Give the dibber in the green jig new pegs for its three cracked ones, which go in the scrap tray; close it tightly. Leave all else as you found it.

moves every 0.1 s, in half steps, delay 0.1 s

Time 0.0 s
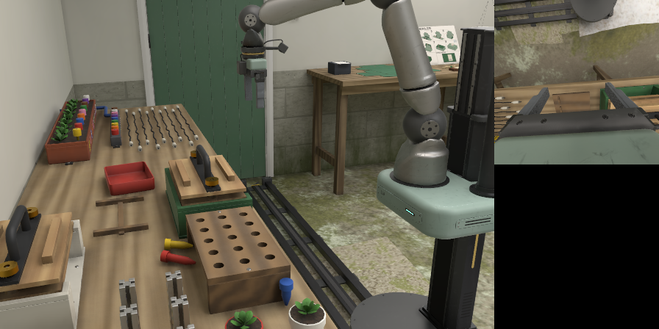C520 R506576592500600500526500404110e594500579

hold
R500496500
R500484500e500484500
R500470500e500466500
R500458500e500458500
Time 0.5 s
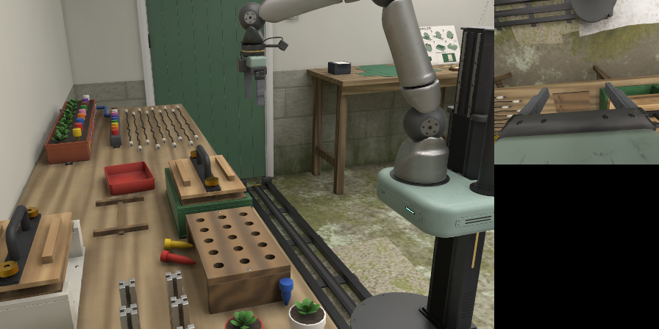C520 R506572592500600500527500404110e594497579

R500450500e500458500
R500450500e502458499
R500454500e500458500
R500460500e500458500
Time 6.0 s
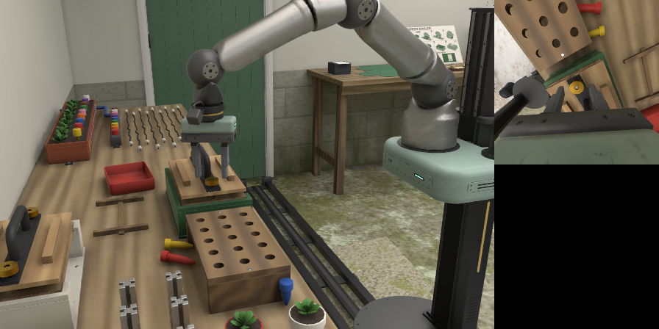C520 R481597495500600500401500513048e560510527

R500514500
hold
hold
hold
R500500500500500500471
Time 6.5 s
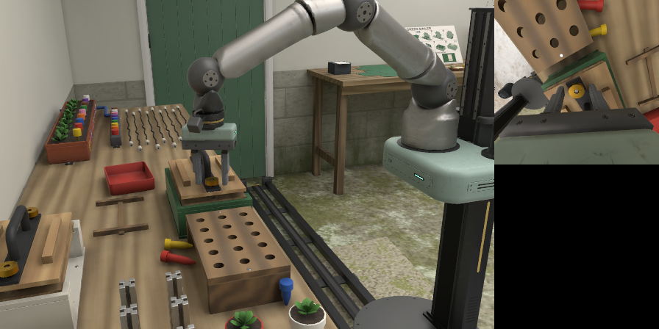C520 R481599495500600500401500513048e560510527

hold
hold
hold
R500500500500484500500
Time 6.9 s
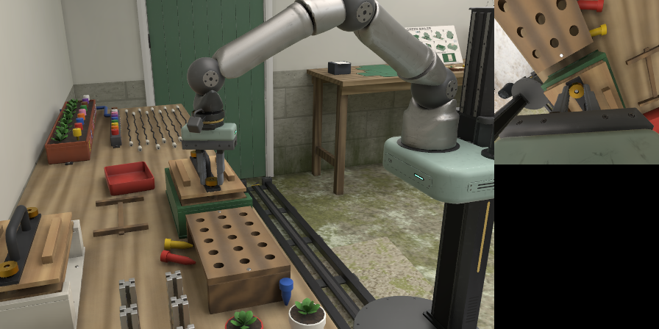C520 R481599495500600500401500513027e560510527

R500500500500456500500
R500500500500426500500
R500500500500404500500
R500500500500392500500
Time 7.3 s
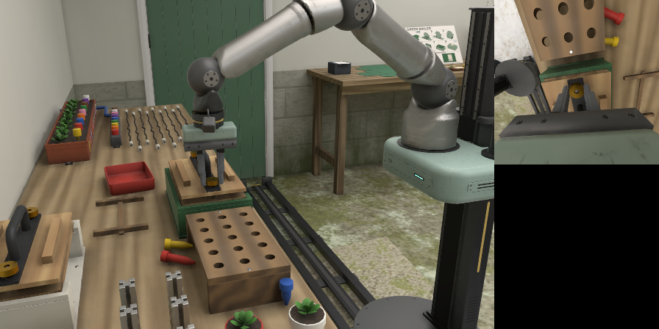C520 R481599495500600500407500462027e558510530

R500500500500390500500
R500500500500390500500
R500500500500388500500
R502500499500388500500
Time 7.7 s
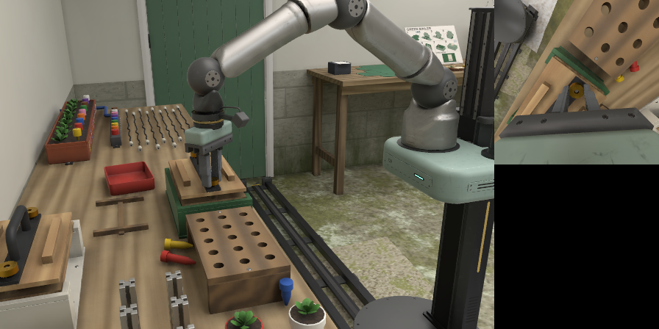C520 R480599495500600500468500405027e556509535

R502500499499390498500
R502500499499390498500
R500500500499388498500
R500500500499388498500
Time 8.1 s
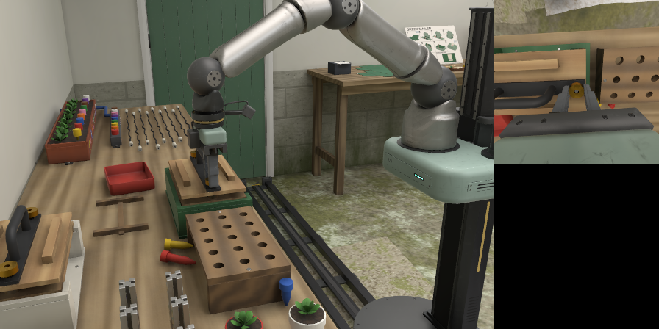C520 R480599495500600500541500409027e554510539

R500500500500390500500
R500500500500390500500
R500500500499388498500
R500500500499388498500
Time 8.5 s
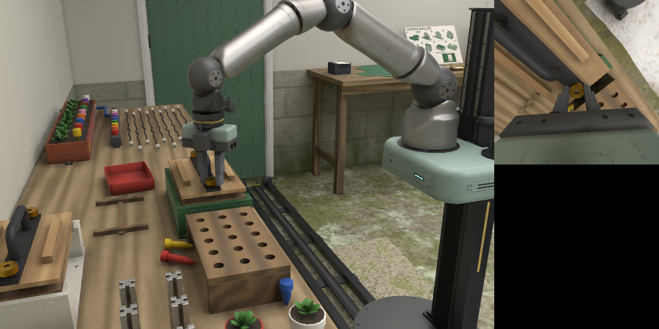C520 R481599495500600500598500481027e550511545

R500500500500390500500e484512528
R500500500500390500500
R500500500499390498500
R500500500499388498500
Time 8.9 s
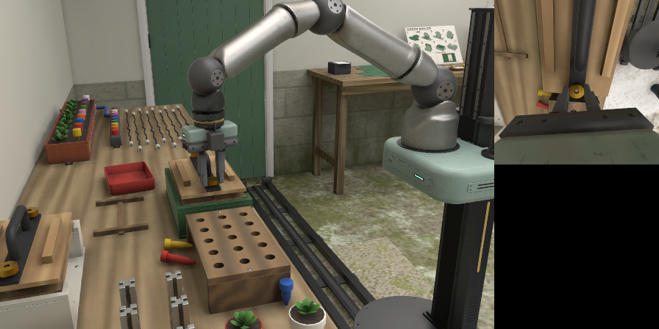C520 R481599495500600500585500552027e548513549

R500500500500388500500
R500498500500398500500
R500498500500416500500
R500498500500442500500
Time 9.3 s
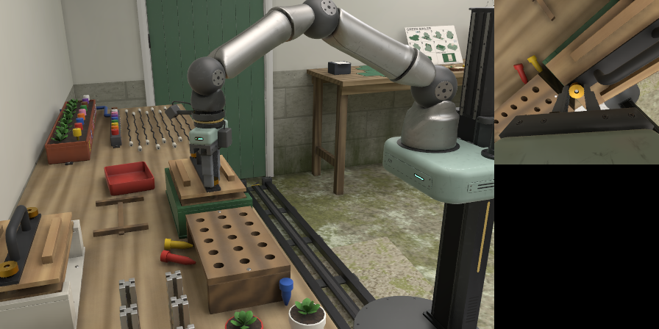C520 R481599495500600500522500598027e545516554

R500498500500474500500
hold
hold
R500498500500500500512
hold
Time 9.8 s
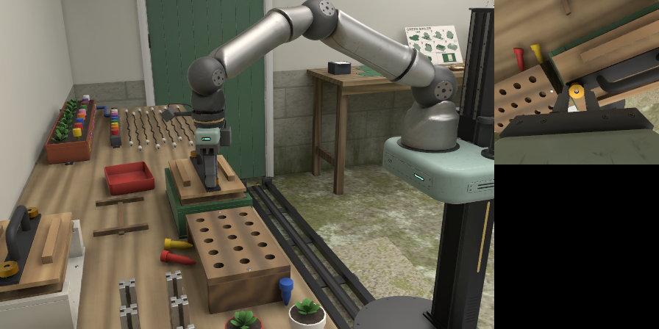C520 R481599495500600500504500600027e544517555

hold
R500502500
R500502500500506500500
R500500500500532500500
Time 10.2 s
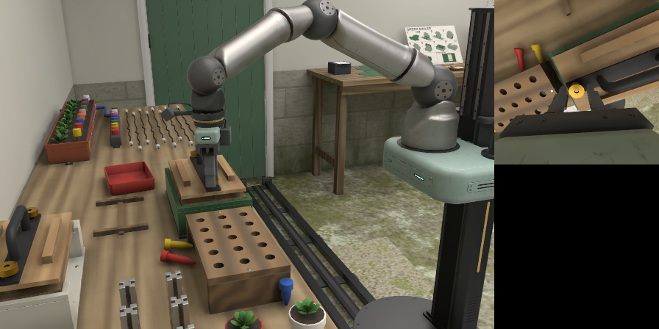C520 R481599495500600500504500600039e544517555

R500500500500562500500
R500500500500590500500
R500500500500608500500
R500500500500614500500
